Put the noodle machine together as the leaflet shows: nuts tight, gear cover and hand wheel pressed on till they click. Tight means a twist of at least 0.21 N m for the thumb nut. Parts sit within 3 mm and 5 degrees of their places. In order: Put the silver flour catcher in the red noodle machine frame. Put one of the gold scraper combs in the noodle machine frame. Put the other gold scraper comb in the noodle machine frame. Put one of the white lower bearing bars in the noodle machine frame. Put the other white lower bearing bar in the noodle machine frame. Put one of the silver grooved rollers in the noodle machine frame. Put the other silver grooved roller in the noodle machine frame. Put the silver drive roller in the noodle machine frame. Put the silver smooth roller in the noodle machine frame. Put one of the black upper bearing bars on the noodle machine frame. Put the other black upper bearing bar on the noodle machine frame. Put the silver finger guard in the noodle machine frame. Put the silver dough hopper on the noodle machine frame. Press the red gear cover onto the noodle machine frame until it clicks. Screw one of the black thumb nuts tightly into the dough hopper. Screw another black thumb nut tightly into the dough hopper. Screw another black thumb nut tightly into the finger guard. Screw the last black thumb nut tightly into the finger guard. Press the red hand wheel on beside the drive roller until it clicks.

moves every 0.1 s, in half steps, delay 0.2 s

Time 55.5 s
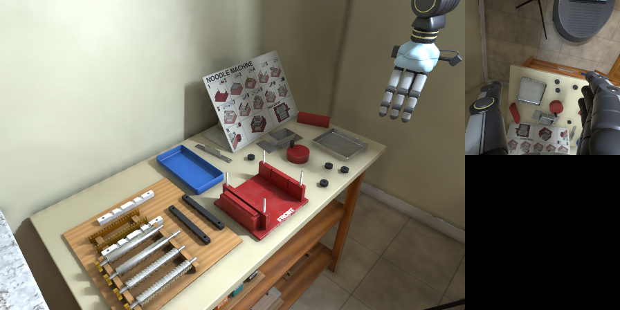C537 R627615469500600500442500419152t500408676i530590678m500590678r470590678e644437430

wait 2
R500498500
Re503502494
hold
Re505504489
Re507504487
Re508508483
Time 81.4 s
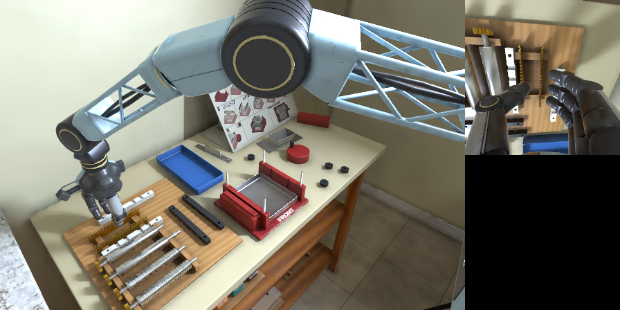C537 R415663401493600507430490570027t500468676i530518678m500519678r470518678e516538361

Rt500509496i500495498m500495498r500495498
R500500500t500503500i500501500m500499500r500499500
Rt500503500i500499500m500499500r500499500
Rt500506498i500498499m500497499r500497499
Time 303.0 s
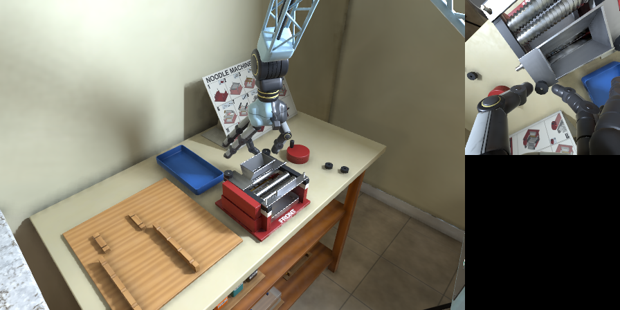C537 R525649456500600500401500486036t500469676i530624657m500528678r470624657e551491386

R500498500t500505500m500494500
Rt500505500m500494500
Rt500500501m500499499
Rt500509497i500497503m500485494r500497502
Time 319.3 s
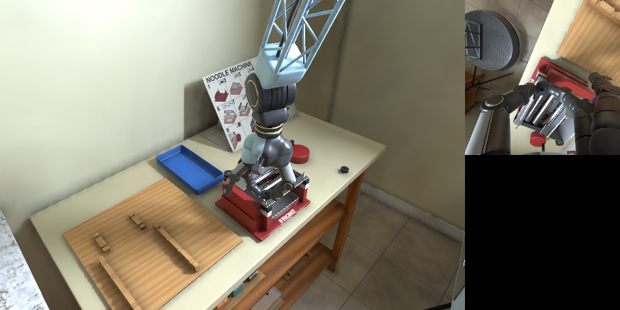C537 R521644402501600499407501537022t500475675i530595676m500521677r470595676e553478347

R500508500
R500510500
R500512500
R500512502
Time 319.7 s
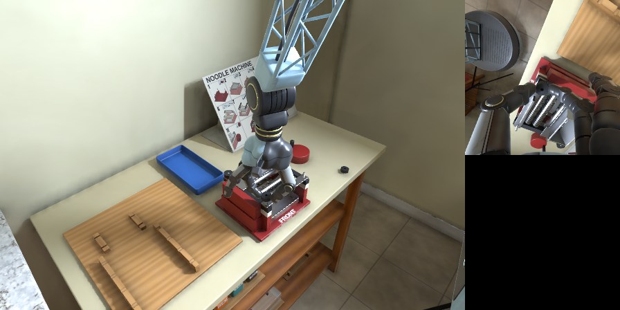C537 R521646402501600499408501538022t500475675i530595676m500521677r470595676e551479348

R500512500
hold
R502504500
R500500500
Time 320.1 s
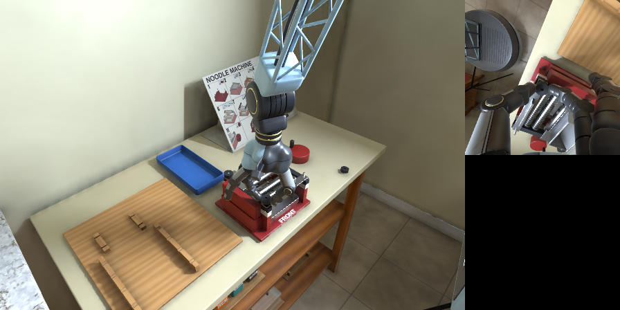C537 R521649402501600499408501538022t500475675i530595676m500520677r470595676e550480349

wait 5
R502502500t500505499m500492498
Rt500501500m500499500
Rt500499500m500501500
R500500500
Rt500499500
R500500498t500498500m500501500
R494500485502498500500t500495500m500504500
R491498469
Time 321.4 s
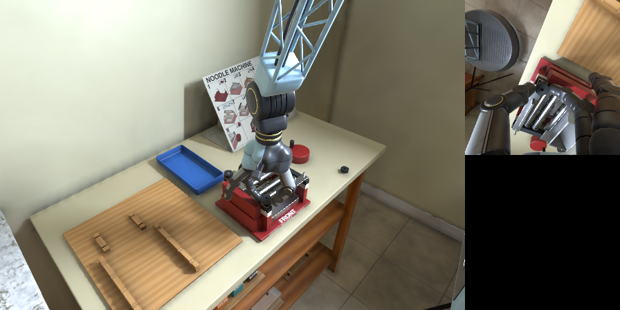C537 R521649402501600499408501538025t500474676i530595676m500522678r470595676e550480349

R506498461502498500500t500498500i500504498m500504500r500504498
R525500475i500515492r500515492
R539500526i500520488m500502500r500520488
R532498575t500499500i500519488r500519488
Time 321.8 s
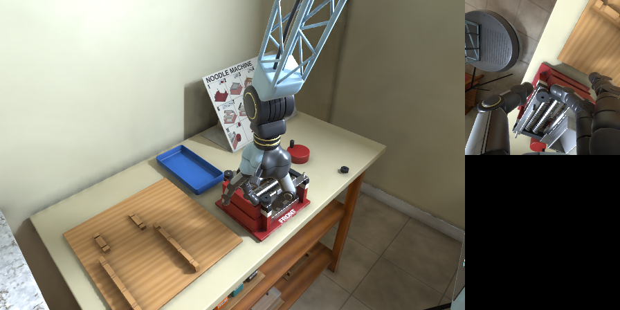C537 R520648396501600500407501537033t500470676i530596676m500526678r470595676e551479345

R497500581i500513491r500513491e484518538
R455502545i500508494m500491498r500508494
R437500475i500506496m500497500r500506496
R456500426502500500500i500504497m500499500r500504497
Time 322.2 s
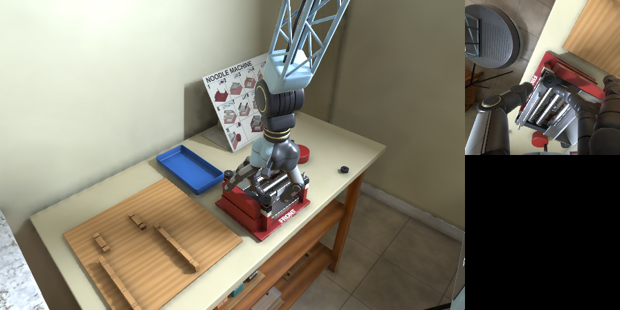C537 R525648406500600500407500537038t500469676i530617663m500531678r470617663e551480353

R504498423t500505499i500503498r500503498
R546500457t500508499e525476487
R563502523e519484530
R546500575t500501500i500501499r500501499e508498557
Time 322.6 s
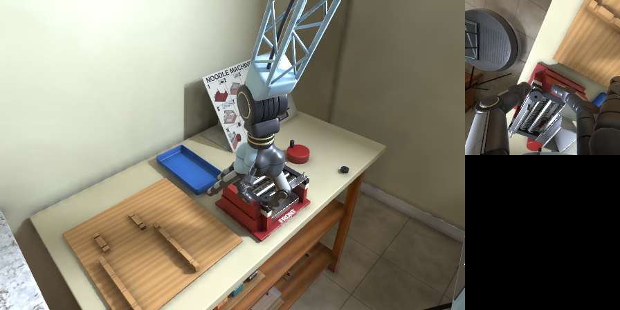C537 R519648396501600501407501537037t500467676i530624658m500528678r470624658e551479345

R496500579e486516542
R452500543m500491498
R437498477i500502498m500497500
R458502426m500499500
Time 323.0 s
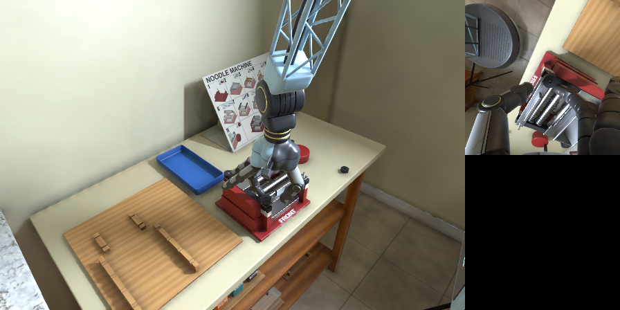C537 R523648407500600500407500537036t500470676i530623659m500529678r470623658e550481352

R502500421
R546500457t500508499i500503497m500501500e525476487
R563500523t500503499e521482530
R546498575t500501500e508498557
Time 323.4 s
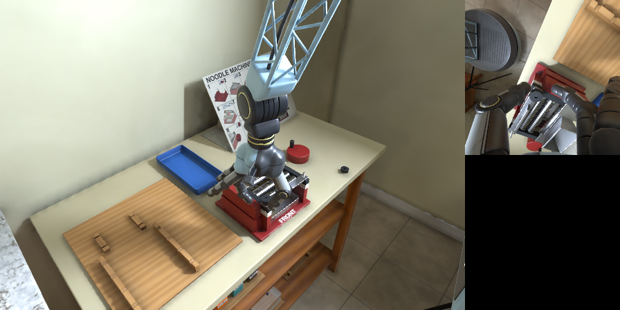C537 R519649395501600501407501537037t500467676i530622659m500528678r470623658e551479345

R496500579
R452502543m500490498
R437498477m500497500
R456500426m500499500
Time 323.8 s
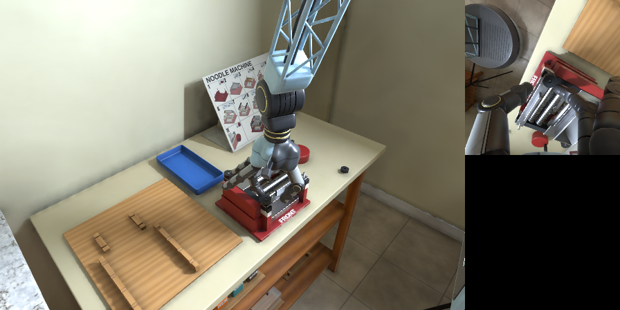C537 R523648407500600500407500537038t500469676i530622659m500530678r470623658e550481352

R502498421e513486452
R546500457t500508498e525478485
R565502523t500503499e522482534
R546500574e508496559
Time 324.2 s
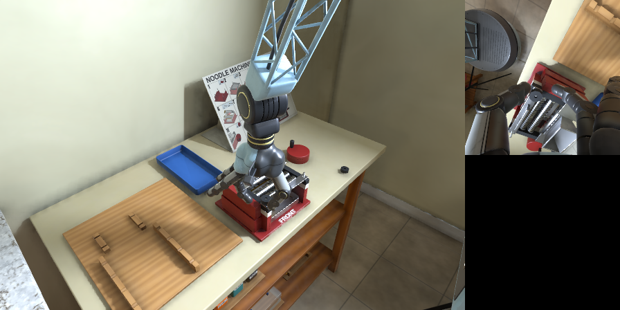C537 R519648396501600501407501537038t500467676i530622659m500528678r470623658e551479344

R496500579
R452500543m500490498
R437498477m500497499
R456502426m500499500
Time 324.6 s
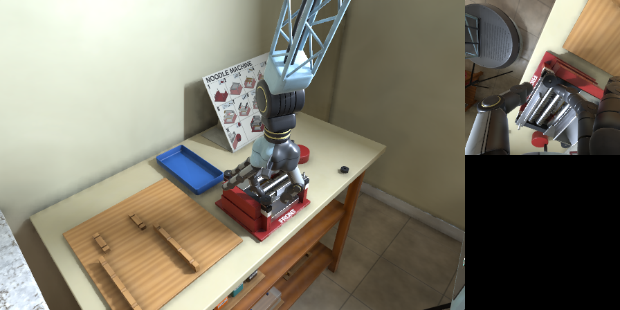C537 R523648407500600500407500537037t500469676i530622659m500530678r470623658e550481352

R502500421e511486453
R546500457t500508499m500501500e525476485
R563500523t500503500e522482532
R546498574
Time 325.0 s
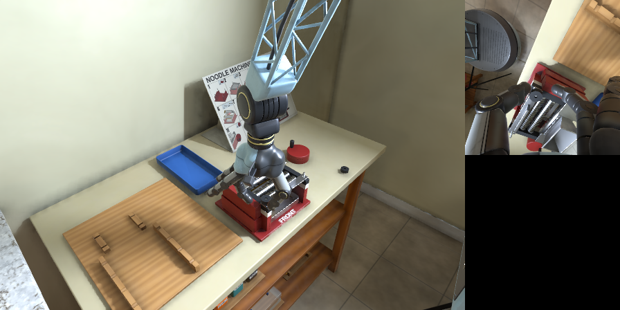C537 R519648396501600501407501537037t500468676i530622659m500528678r470623658e551479344

R496500579
R452502543m500490499
R437500477m500497500
R456500426e489506439
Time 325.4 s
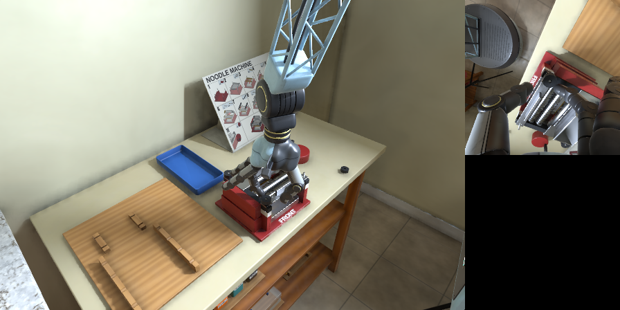C537 R523648407500600500407500537037t500470676i530622659m500530678r470623658e550481352

R502498421t500504499e513486450
R546500457t500508498
R563500523t500503499
R546498574t500501500
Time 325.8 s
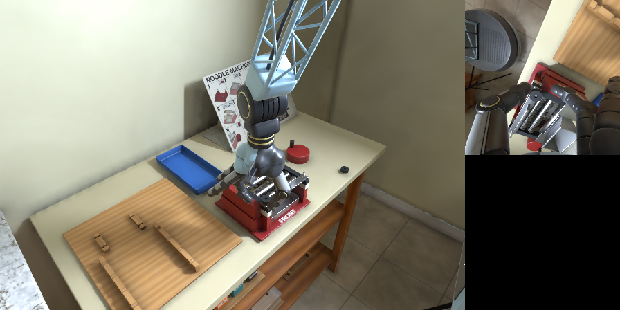C537 R519648396501600501407501537037t500468676i530622659m500528678r470623658e551479344

R496502579
R452502543m500491498e468528505
R437498477m500497499e471520459
R454500426m500499500e489506439
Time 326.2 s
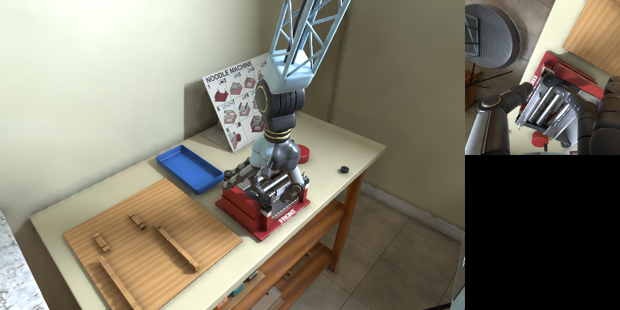C537 R523649408500600500407500537037t500469676i530622659m500530678r470623658e550481352

R487500435
R517500474t500508498
R524500499t500503499
hold
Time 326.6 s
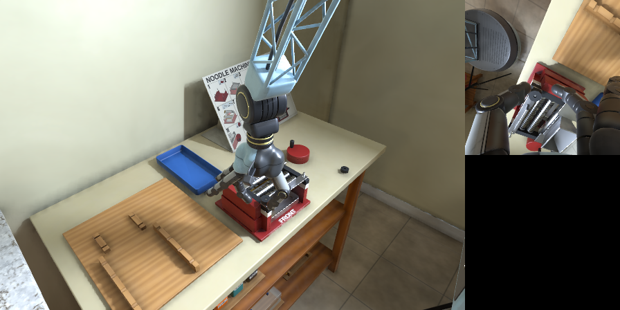C537 R517648397501600501407500537037t500467676i530622659m500528678r470623658e550481345

hold
hold
R517500488
R532500482
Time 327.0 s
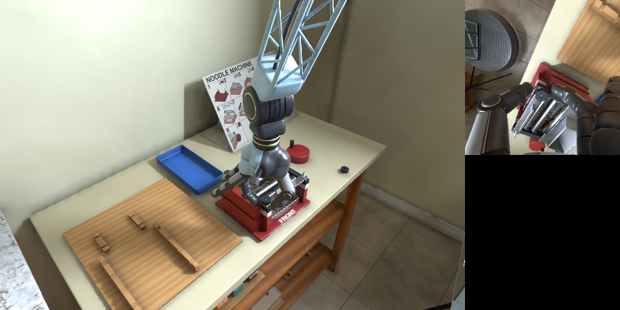C537 R519648397500600500407500537035t500469676i530622659m500528678r470623658e550480345

R541500522
R532500573
R495502583m500496499e482520538
R455502547m500491498e468530501
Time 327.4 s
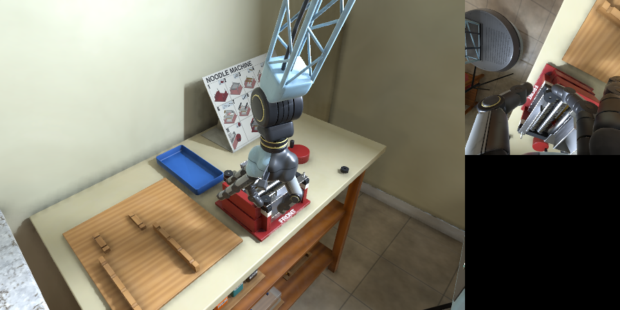C537 R525648399500600501407500536044t500469676i530622659m500537680r470623658e553478351

R437500475m500497499e474520463
R456500424m500499500e492504441
R502498423e513484454
R546500457t500508499
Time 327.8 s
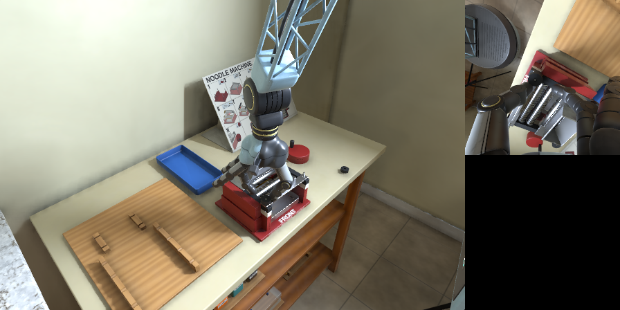C537 R518649403501600500407501537042t500462677i530622659m500528678r470623658e548482346

R563500523t500503500
R546500575t500501500
R496500579
R452502543m500491498
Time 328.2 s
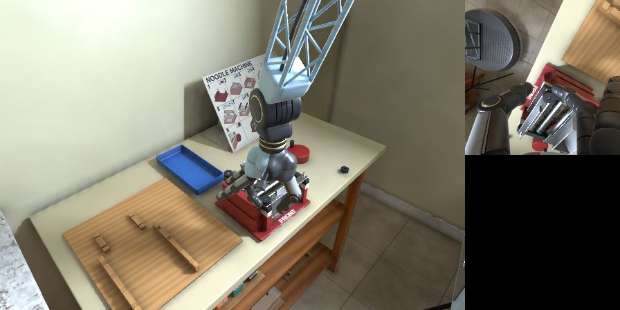C537 R525648400500600501407500536044t500470676i530622659m500537680r470623658e552478351

R437498477m500497499e473522459
R456500426m500499500
R502498421
R546500457t500508498m500501500
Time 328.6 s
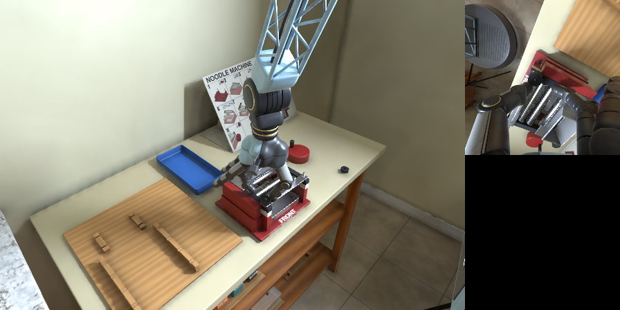C537 R518649404501600500407501537042t500462677i530622659m500528678r470623658e549482346

R563502523t500503499
R546500575t500501500
R496500579m500495499e484518538
R452500543m500491498
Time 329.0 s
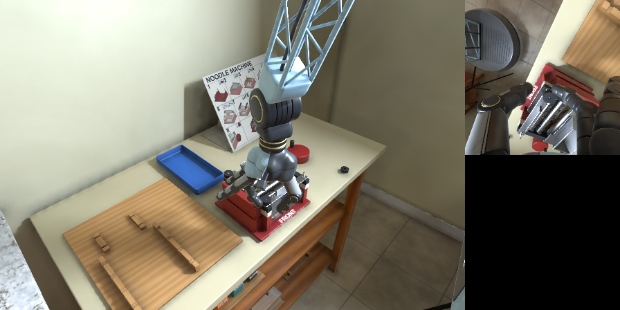C537 R525648400500600501407500536044t500469675i530622659m500537679r470623658e553478351

R435498475m500497500
R456502424
R502500421
R546500457t500508498
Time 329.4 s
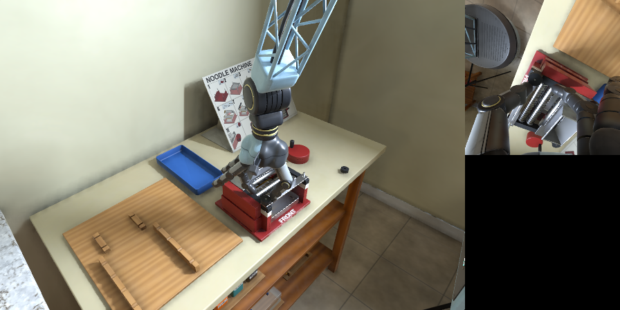C537 R519649406501600500407501537040t500465677i530622659m500528678r470623658e548482350

R563500525t500503499e522482532
R546498575e506498554
R496502577e484516540
R452502543m500491498e471526507
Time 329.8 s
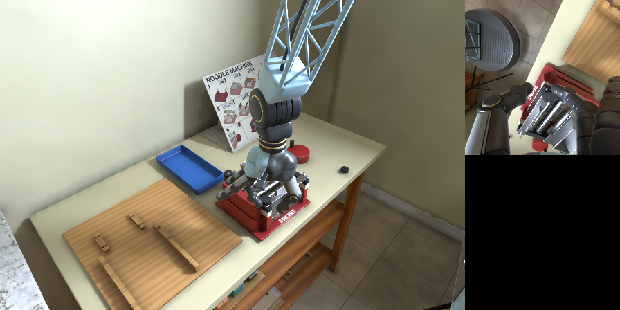C537 R525648400500600501407500536044t500469676i530622659m500537680r470623658e552479351

R437498477m500497499e476520464
R456500426m500499500e492504441
R502500421
R546500457t500508499m500501500
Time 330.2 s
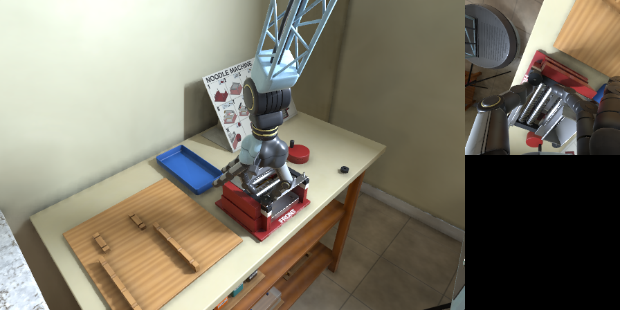C537 R518649404501600500407501537042t500462677i530622659m500528678r470623658e548482346

R565500523t500503500
R546498574t500501500
R496500577m500495499e484518538
R452502543m500490498
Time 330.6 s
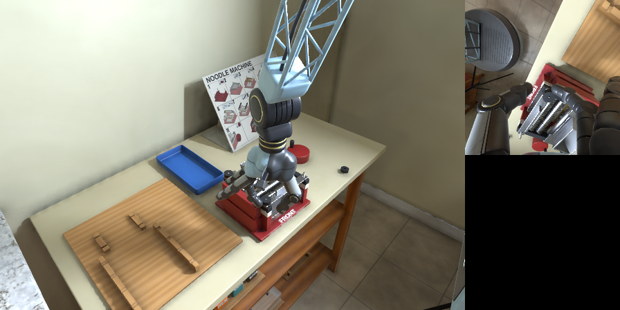C537 R525648400500600501407500536045t500470676i530622659m500538680r470623658e553478351

R437500477m500497500
R456500426
R501498419
R543500453t500508499
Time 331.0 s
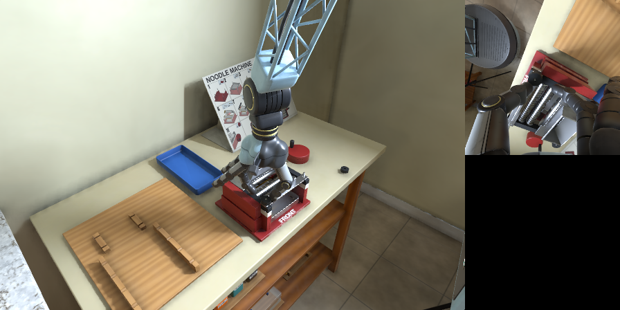C537 R518649404501600500407501537042t500462677i530623659m500528678r470623658e548482347

R563500523e521484530
R546498575t500501500e508498553
R496500579e486516540
R455502545m500491498
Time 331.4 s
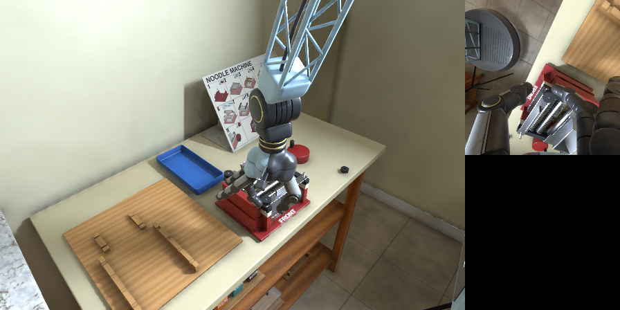C537 R525648399500600501407500536044t500470676i530623659m500537680r470623658e552479350

R437500477m500497499
R454500426m500499500
R489498437t500504499
R518500480500496502500t500509498m500501500
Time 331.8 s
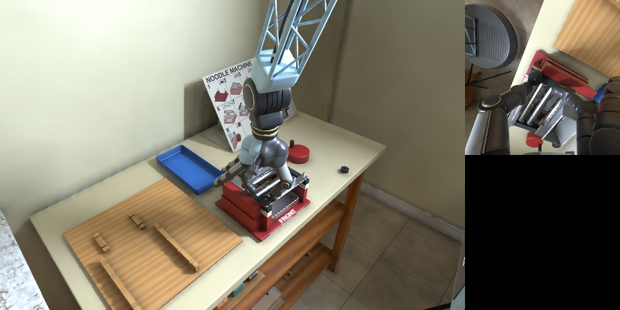C537 R518649404501600500407501537042t500462677i530623659m500528678r470623658e549482347

R530502515500474500500t500504499e515488527
R523500526500448500500t500501500e514490539
R507500513500434500500e514490539
R501500506500436500500
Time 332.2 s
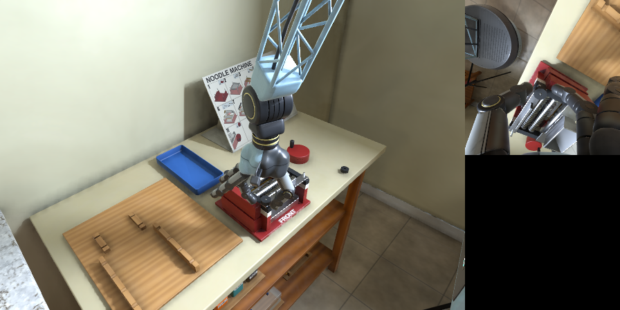C537 R521649401501600501403500524036t500469676i530623659m500529678r470623658e551479351

R500498502500460500500
hold
hold
hold
